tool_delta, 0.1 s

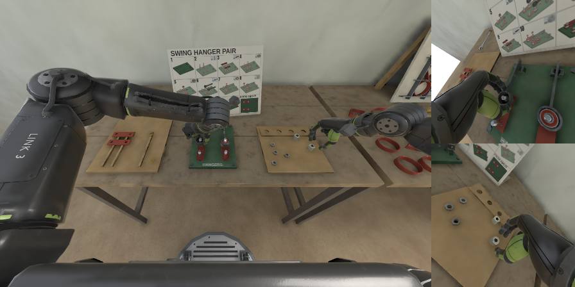R 389 419 357, 1 100 0, -25 0 97, 32, tips 15 24 124, 24 70 125, 7 71 125, -10 40 66, -21 39 60. L -58 421 376, 3 100 4, 74 0 -68, 29, tips 14 -25 124, 23 -68 125, 5 -70 125, -10 -43 56, -22 -42 51. Base. Head 0 50. Camera 463, 0 77 64, 100 0 0

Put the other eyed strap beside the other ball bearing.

R500500500500500500501t500500500i500500500m500500501r500500500l500500500 L500500503500500500485t505459481i498523492m501521491r500500500l501500500 B500500500
